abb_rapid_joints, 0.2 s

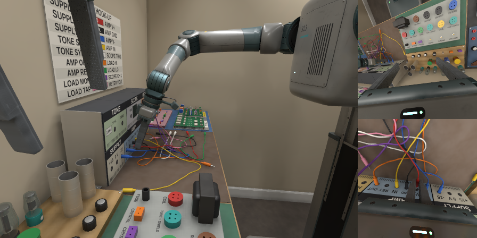R joints 90 20 -118 96 -113 59 -93, 665 -78 55, 30 0 -95, 1 100 0, 11. L joints 122 58 -125 91 -57 73 -162, 616 384 314, 3 -33 -94, 9 94 -33, 128. Torso joints 761. Base. Camera 463 610 367, 6 -96 -28, -100 -8 3
T_ROB_R: MoveAbsJ [90.2,20.2,-118.1,96.2,-113.2,59.4,-92.8], vmax, fine, tool0;
T_ROB_R: g_MoveTo 10.5;
T_ROB_L: MoveAbsJ [122.4,58.2,-125.5,90.9,-56.5,73.2,-161.8], vmax, fine, tool0;
T_ROB_L: g_MoveTo 128.0;
Set_torso [761.2];
Set_base [0.0,0.0,0.0];

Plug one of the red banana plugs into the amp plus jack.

T_ROB_R: MoveAbsJ [90.0,19.7,-117.8,93.3,-111.9,58.8,-95.2], vmax, fine, tool0;
T_ROB_R: g_MoveTo 0.3;
Set_base [-0.2,0.0,0.0];
